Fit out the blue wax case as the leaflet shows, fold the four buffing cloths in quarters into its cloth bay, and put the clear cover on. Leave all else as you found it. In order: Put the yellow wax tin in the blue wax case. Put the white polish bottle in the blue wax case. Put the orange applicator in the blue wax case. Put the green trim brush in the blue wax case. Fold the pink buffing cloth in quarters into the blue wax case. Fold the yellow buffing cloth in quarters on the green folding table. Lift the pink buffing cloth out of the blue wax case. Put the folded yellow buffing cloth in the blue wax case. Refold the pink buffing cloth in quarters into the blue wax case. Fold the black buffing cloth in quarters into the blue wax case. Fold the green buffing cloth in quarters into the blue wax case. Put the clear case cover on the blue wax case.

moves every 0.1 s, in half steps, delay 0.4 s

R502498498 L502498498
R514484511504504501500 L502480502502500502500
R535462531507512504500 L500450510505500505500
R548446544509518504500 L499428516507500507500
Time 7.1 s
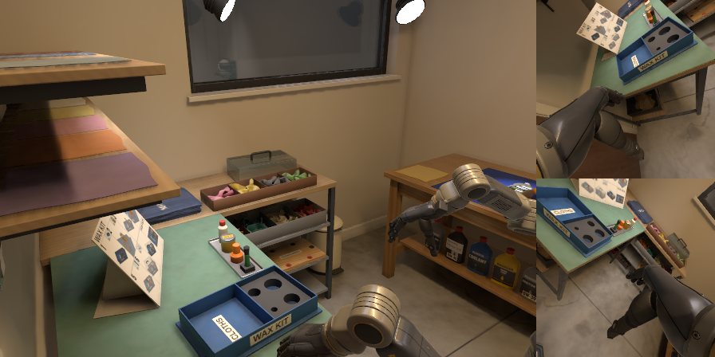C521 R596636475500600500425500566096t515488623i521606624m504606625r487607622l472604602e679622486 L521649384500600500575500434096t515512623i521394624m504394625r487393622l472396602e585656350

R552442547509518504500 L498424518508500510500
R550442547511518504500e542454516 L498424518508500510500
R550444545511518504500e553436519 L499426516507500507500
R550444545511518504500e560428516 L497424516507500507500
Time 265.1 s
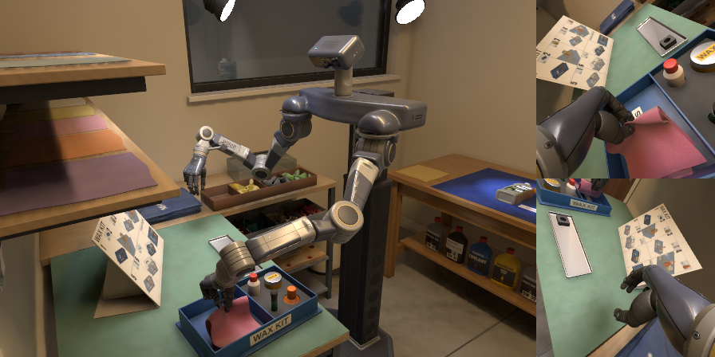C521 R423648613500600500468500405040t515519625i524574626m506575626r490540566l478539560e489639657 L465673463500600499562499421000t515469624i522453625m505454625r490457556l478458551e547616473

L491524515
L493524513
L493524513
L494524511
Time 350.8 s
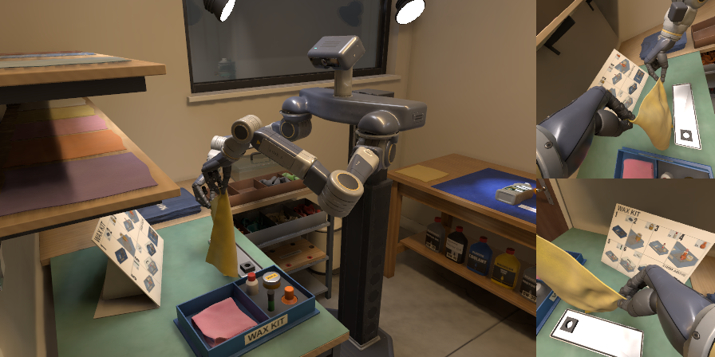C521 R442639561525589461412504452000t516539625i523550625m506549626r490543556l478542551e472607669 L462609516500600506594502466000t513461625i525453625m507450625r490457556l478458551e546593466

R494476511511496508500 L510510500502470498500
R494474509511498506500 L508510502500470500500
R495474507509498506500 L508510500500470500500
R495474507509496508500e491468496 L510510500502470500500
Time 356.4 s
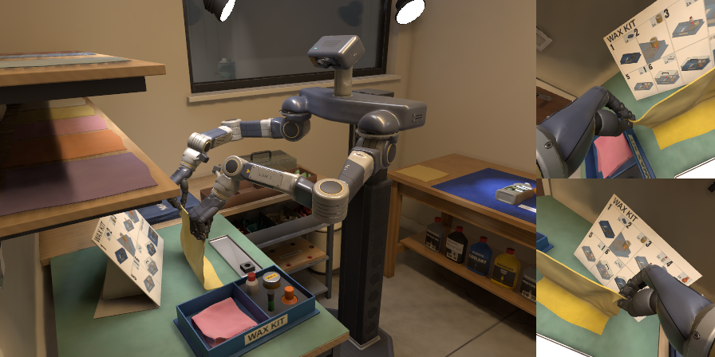C521 R415642555507599489416500446000t516539625i523550625m506549626r490543556l478542551e457594651 L445643503496600507587500549000t513460625i525453625m507450625r490457556l478458551e539600472

R480526488 L478524486
R480526488 L476524485
R480526488 L476524485
R480526488 L478522488
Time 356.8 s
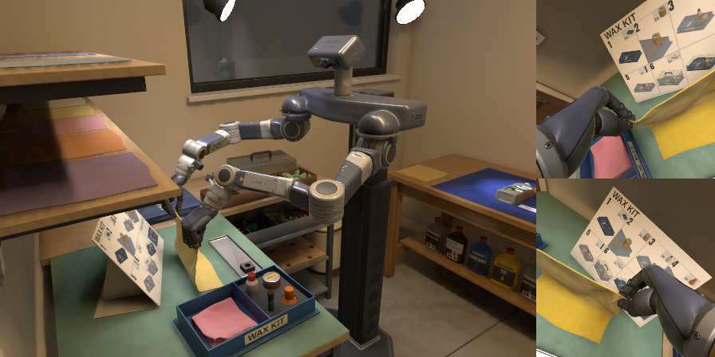C521 R411647553508599489416500446000t516539625i523550625m506549626r490543556l478542551e456598647 L440648500496600508587500549000t513460625i525453625m507450625r490457556l478458551e537602475

R482524488 L478522486
R484522491 L480522486
R487516491 L484516489
R491510494e495498485 L489510494
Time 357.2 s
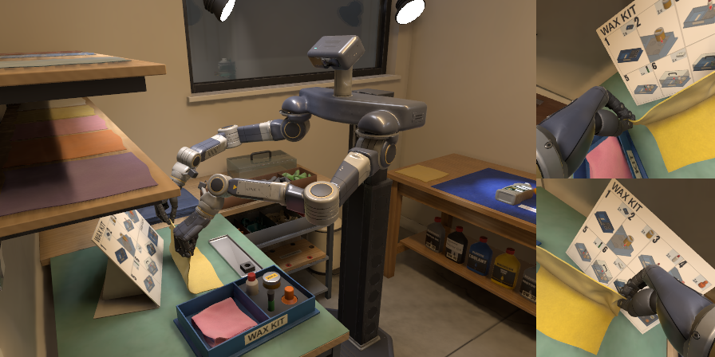C521 R406654550508599489416500446000t516539625i523550625m506549626r490543556l478542551e455601643 L434654497496600508587500549000t513460625i525453625m507450625r490457556l478458551e534604478

R496504497 L496504497
hold
R504498499
hold
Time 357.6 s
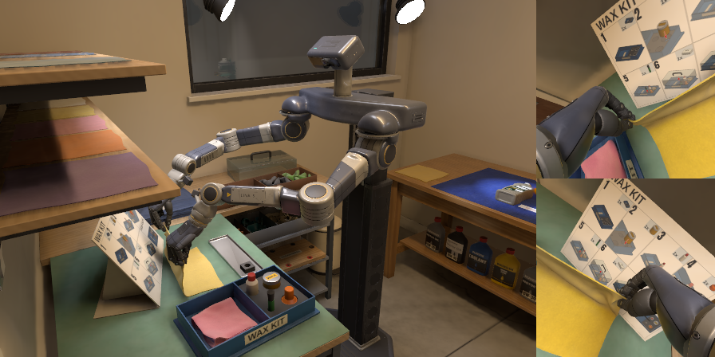C521 R402658548508599488416500446000t516539625i523550625m506549626r490543556l478542551e455602640 L430658495496600508587500549000t513460625i525453625m507450625r490457556l478458551e531605481

hold
hold
hold
hold
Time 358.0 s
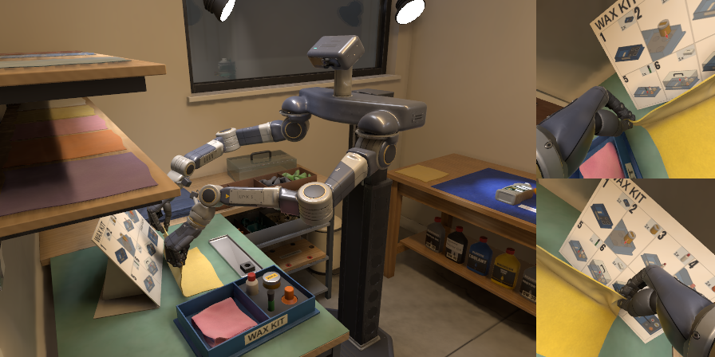C521 R402659548507599488416500446000t516539625i523550625m506549626r490543556l478542551e454602640 L429659495496600507587500549000t513460625i525453625m507450625r490457556l478458551e531605481

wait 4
R507504505500500502500 L509502504500500502500e503496496
R514508511497500505500 L516506509497500504500
R519512516494500509500 L522510514496500507500
R520516520494500509500 L527514520496500507500
R523516519495500507500 L529514520495500507500
R523516517496500507500 L529514520495500507500
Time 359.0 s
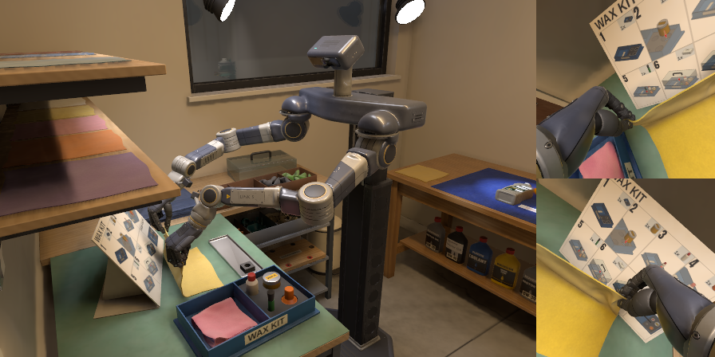C521 R403660549505599487416497446000t516539625i523550625m506549626r490543556l478542551e455603642 L431660496494600506587502549000t513460625i525453625m507450625r490457556l478458551e532605480

R523516519496498507500 L527516518496500507500
R523516519497498505500 L525518517496500507500
R523516519497500505500 L527520520496500507500e513516496
R523520517497500505500 L529520520497500505500
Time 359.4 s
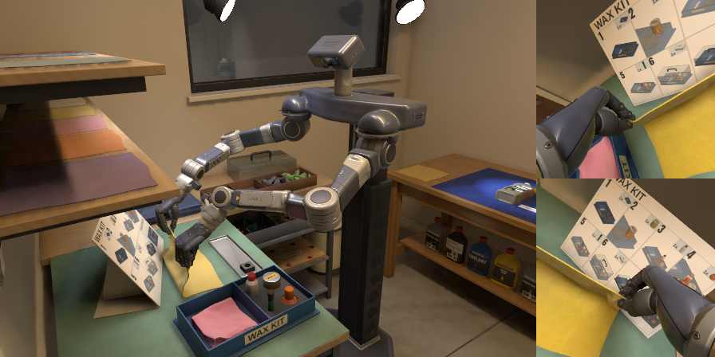C521 R406663553499599484416490446000t516539625i523550625m506549626r490543556l478542551e460608648 L436663500489599503587508549000t513460625i525453625m507450625r490457556l478458551e537609477

R523522517497500505500 L525520517497500505500
R521522516497500505500e523524519 L522522514497500505500
R522524514497500505500e523524517 L522524514497500505500
R520524514497500505500 L522524512497498505500
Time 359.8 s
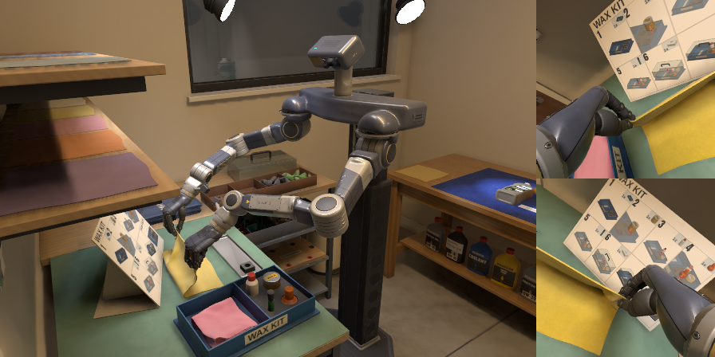C521 R411668557495598481417485446000t516539625i523550625m506549626r490543556l478542551e465614654 L441667504484599500586514548000t513460625i525453625m507450625r490457556l478458551e541613476

R518524514497500504500 L520526512497500504500
R516526511497500504500 L520530512497500504500
R516526511497500504500 L518530512497500505500
R516528511497500504500 L516528511497500505500e509516506
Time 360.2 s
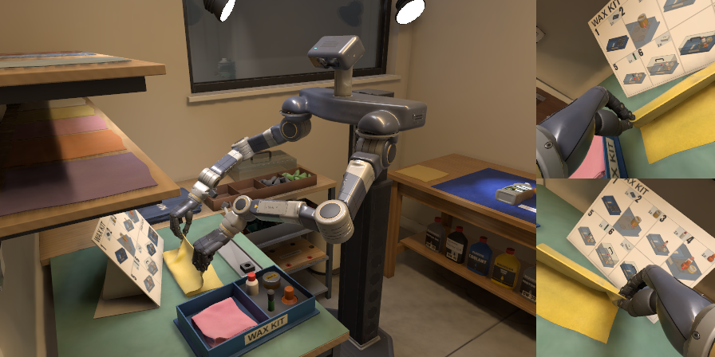C521 R415674560491597478418480446000t516539625i523550625m506549626r490543556l478542551e470619658 L445673507479598498585519548000t513460625i525453625m507450625r490457556l478458551e544618476

R514530511499500504500 L515528509497500504500
R510530510499500504500 L513530507497500504500
R509530508 L511532506
R509528506 L509532504
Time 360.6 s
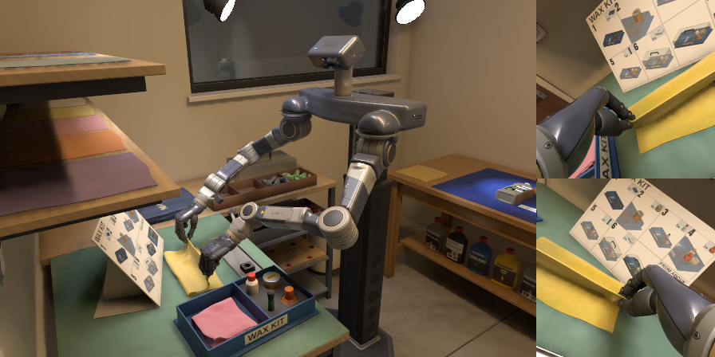C521 R418680563488596477419477447000t516539625i523550625m506549626r490543556l478542551e477625660 L449679510476597495585523548000t513460625i525453625m507450625r490457556l478458551e547623478

R505522503500500502500 L507526504
R504514501 L506516501
R504506501 L504506501
hold
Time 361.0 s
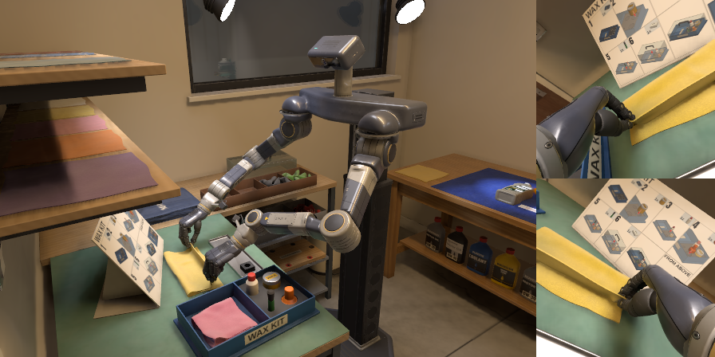C521 R419686564487596476419476447000t516539625i523550625m506549626r490543556l478542551e481630661 L450686511475597495585525547000t513460625i525453625m507450625r490457556l478458551e548627480

hold
hold
hold
hold
